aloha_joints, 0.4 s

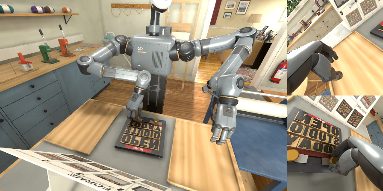R joints 69 38 -84 127 43 -101 122, 442 17 46, -9 3 -100, 94 -34 -10, 22, tips 16 27 124, 25 65 125, 6 65 125, -14 43 56. L joints 43 113 -64 129 63 -34 52, 514 388 113, 0 0 -100, -100 1 0, 39, tips 16 -18 124, 26 -74 125, 6 -74 125, -13 -40 66. Torso joints 658. Base. Camera 945 201 538, -80 -23 -55, -29 96 2
[0.758, 1.971, -1.108, 2.259, 1.104, -0.587, 0.912, 0.41, 0.016, -0.018, 0.124, 0.026, -0.074, 0.125, 0.006, -0.074, 0.125, -0.013, -0.040, 0.066, 1.199, 0.666, -1.464, 2.211, 0.745, -1.755, 2.123, 0.22, 0.016, 0.027, 0.124, 0.025, 0.065, 0.125, 0.006, 0.065, 0.125, -0.014, 0.043, 0.056, 0.658, 0.000, 0.000, 0.000]

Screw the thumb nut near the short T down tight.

[0.757, 1.970, -1.110, 2.257, 1.103, -0.585, 0.910, 0.41, 0.017, -0.019, 0.124, 0.026, -0.074, 0.125, 0.006, -0.074, 0.125, -0.013, -0.040, 0.066, 1.243, 0.927, -1.538, 2.305, 0.700, -1.148, 1.322, 0.35, 0.016, 0.020, 0.124, 0.026, 0.073, 0.125, 0.006, 0.072, 0.125, -0.014, 0.042, 0.058, 0.658, 0.000, 0.000, 0.000]
